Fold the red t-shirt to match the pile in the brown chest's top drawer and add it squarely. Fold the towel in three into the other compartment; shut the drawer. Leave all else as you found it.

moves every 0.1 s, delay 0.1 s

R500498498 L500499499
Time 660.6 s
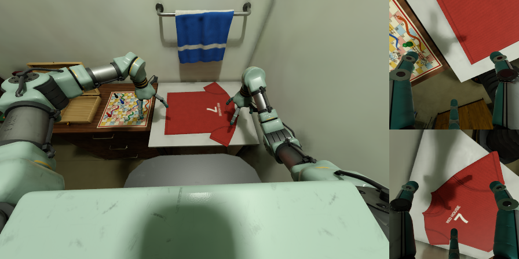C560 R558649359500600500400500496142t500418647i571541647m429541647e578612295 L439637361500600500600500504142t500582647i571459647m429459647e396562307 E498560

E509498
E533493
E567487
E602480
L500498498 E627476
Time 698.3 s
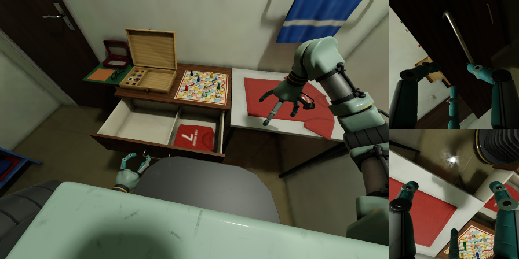C555 R584607343500600500401500517142t500418647i571541647m429541647e614575286 L434649305515535592494594466061t500538646i534481647m467481647e408611185 E510555

Re492500496 L500475499e500476501
Re491500496 L500473499e500474501
Re490500495 L499472499e500473501
Re489499495 L499470499e500472501
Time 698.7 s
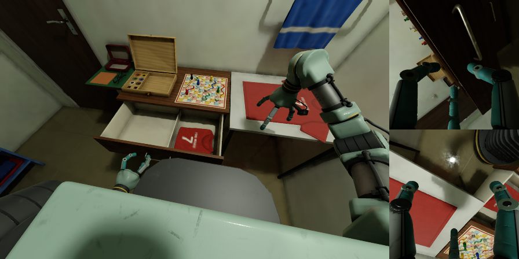C555 R584615343500600500401500517142t500418647i571541647m429541647e611582285 L434649305515535592494594466061t500538646i534481647m467481647e408611185 E510555

Re488499495 L499469499e499471501
Re487499495 L500468499e499471501
Re486499494 L500467499e499471501
Re485499494 L500467499e499471501
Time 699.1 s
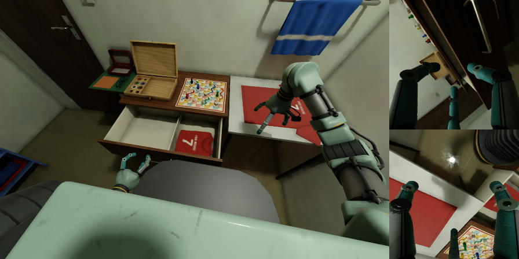C555 R584624343500600500401500517142t500418647i571541647m429541647e608591283 L434648305515535592494594466061t500538646i534481647m467481647e408611185 E510555

Re483499494 L500467499e499471501
Re481499494 L500468500e499471501
Re479499494 L500468500e500471501
Re477499494 L500469500e500471501
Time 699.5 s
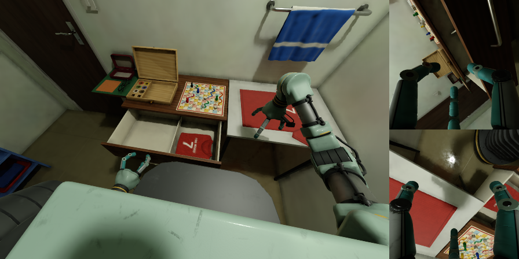C555 R584633343500600500401500517142t500418647i571541647m429541647e603599281 L434648305515535592494594465061t500538646i534481647m467481647e408611185 E510555

Re476498494 L499470499e500471501
Re475498494 L499472499e501471501
R499498499e473497494 L499474499e502472501
Re473497495 L500476499e502474501
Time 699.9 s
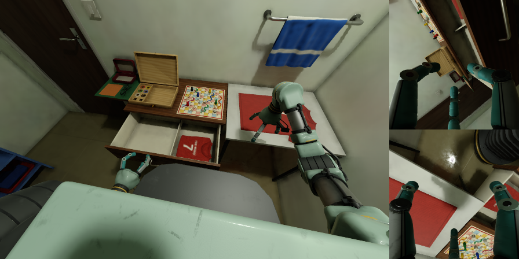C555 R584642343500600500401500517142t500418647i571541647m429541647e596608279 L434648305515535592494594465061t500538646i534481647m467481647e408611185 E510555

Re476496496 L500479499e501478501
R500499498e480496496 L500482499e500482501
Re485496497 L500484499e500485501
L500486499e500488501
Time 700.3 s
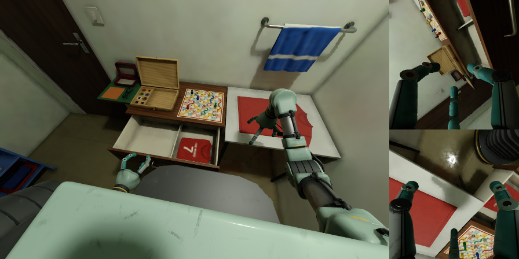C555 R584649343500600500401500517142t500418647i571541647m429541647e590613277 L434649305515535592494594466061t500538646i534481647m467481647e408611185 E510555

R500498499 L500489499e500492501
Le500495501
hold
hold
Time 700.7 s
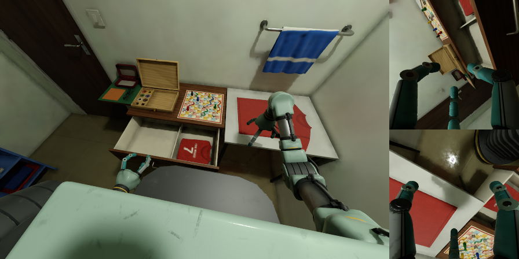C555 R584651343500600500401500517142t500418647i571541647m429541647e588615277 L434649305515535592494594466061t500538646i534481647m467481647e408611185 E510555

hold
hold
R500496500500497500500t500507500i494496500m506496500 L504497504499500504500t500498500i497502499m503502500
R500495502500494500500t500512500i490494500m510494500e505495503 L507495509497500507500t500492498i489506497m510506497
R501494503500492500500t500511500i490495500m510495500e507493504 L510494513495500510500t500497499i495503499m504503499
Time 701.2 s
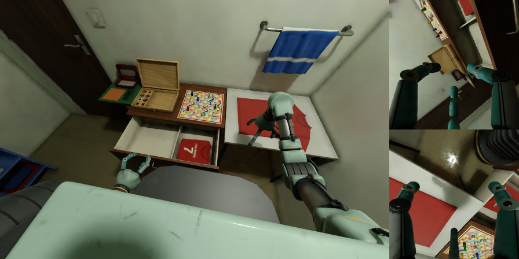C555 R584651343500600500401500515133t500425647i565537647m435537647e588614277 L435649307514536592492593465053t500535646i530483646m471483646e409613186 E510555

R501494504500491500500t500509499i491495499m509495499e509491504 L511494515494501511500t500501501i501499501m498499501
R501494504500491500500t500506500i491495500m509495500e508491504 L511493515493501512500
R502494504500490500500t500505500i491494500m509494500e508491504 L512493515493502512500t500502501m497498501
R501494503500490500500t500505500i490494500m510494500e508491504 L511494515492502511500
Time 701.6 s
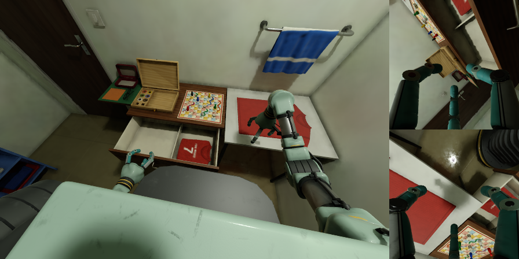C555 R584649345500600500400500505109t500435647i553531647m447531647e591612278 L438648311510544589480589459055t500536647i530482647m469483647e408617193 E510555

R501494503500490500500t500507500i490494500m510494500e507492504 L511494515492503511500
R501493503501491500500t500508500i490494500m510494500e507491504 L511494515492504511500
R502494503500491500500t500508500i490494500m510494500e507491504 L511494516492505511500
R501494503500491500500t500508500i490494500m510494500e507491504 L511494516491506511500
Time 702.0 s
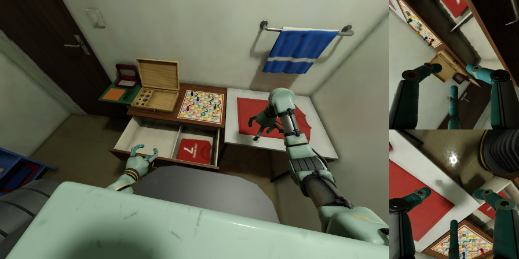C555 R585648346500600500400500495084t500444647i541523647m459523647e593609279 L441647316508552585469582452056t500536647i531482647m469482647e406623203 E510555

R501494504500490500500t500508500i490495500m510495500e506491505 L511494516491507510500
R501494504500490500500t500508500i495498500m505498500e506491505 L511494516491507510500
R501494504500490500500t500511500i496498500m504498500e506490505 L511494515491508510500
R501494503500491500500t500512500e506491504 L511494516492509510500
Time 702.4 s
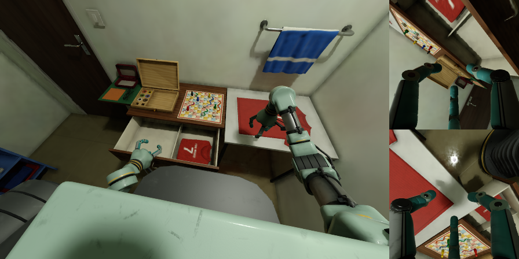C555 R585647347500600499401500485064t500455647i533519647m467519647e595606281 L445646321508561579457574448056t500536647i531482647m469482647e405628216 E510555

R501494503501491500500t500508499i488493497m512493497e505491504 L511494515492510510500
R501494503501491500500t500502500i499499500m501499500 L511494516492510509500
R501494503500490500500t500502500 L511494516492511509500
R501494503500490500500t500501500 L511494516492511509500
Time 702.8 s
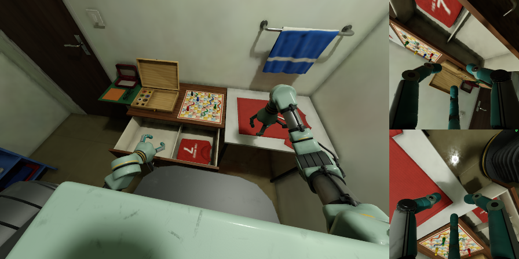C555 R585646349500600500403500475053t500463647i529517646m471517646e597604281 L448645326509568573444564447056t500536647i531482647m469482647e404631230 E510555

R501494503500490500500 L511494516492512509500
R501494503500491500500 L511494516492513509500
R501494503500491500500 L510494516492514509500
R501494503500491500500 L510494516492514508500
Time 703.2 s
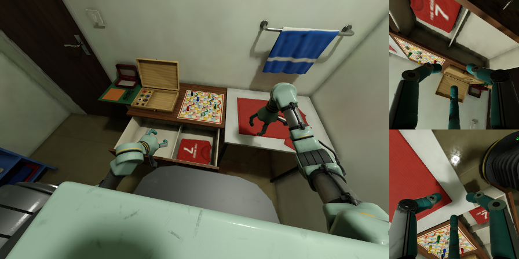C555 R586644350500600500406500466055t500464646i531518647m470518647e596603282 L452643331511575565432554450056t500536647i531482647m469482647e404632245 E510555

R501494503500490500500 L510494516492515508500
R501494504500490500500 L511494516493516508500
R500494504500490500500 L511494516493516508500
R500494504500491500500 L511494516494517508500
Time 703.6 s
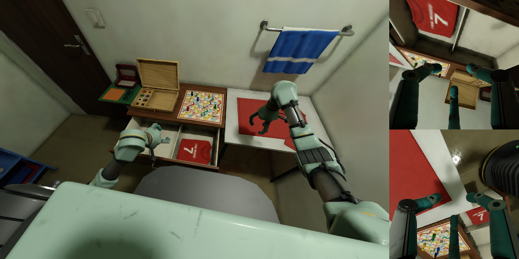C555 R586643351500600500410500456055t500464646i531518647m469518647e596602284 L455642335515581557420544458056t500536647i531482647m469482647e404630258 E510555

R500494503501491500500 L511494516494517507500
R501494503501491500500 L511494515494518507500
R501494502500490500500 L511494515494518507500
R501494503500490500500 L510494516495519507500
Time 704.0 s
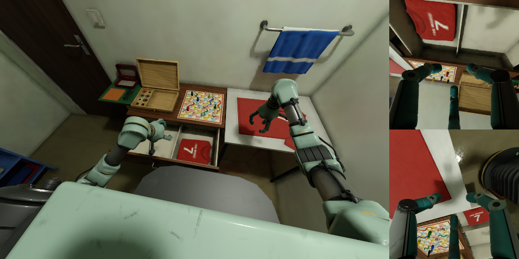C555 R586642353500600500415500447055t500464646i531518647m469518647e596601285 L459641340518586549411535472056t500536647i531482647m469482647e403625270 E510555

R501495503500490500500 L511494516495519507500
R501494503500491500500 L511494516495520507500
R501494503500491500500 L511494516495520507500e507487533
R502494503500491500500 L511494516496521506500e509488531
